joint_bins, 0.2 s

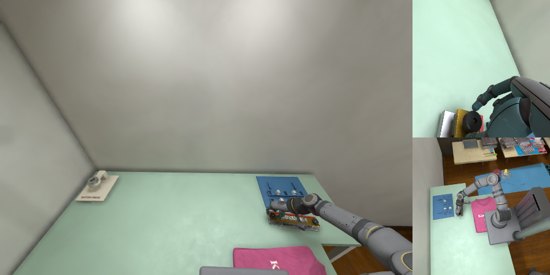R joints 88 63 57 108 -22 37 -84, 405 -157 845, 0 -1 -100, 60 80 -1, 17, tips 7 19 104, 20 59 105, 5 38 58. Torso joints 587. Base. Camera 27 161 1576, 81 3 -58, 3 -100 0

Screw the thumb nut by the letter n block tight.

128 128 128 128 128 128 128 19 127 132 127 129 125 127 128 128 128 128 128 128 128
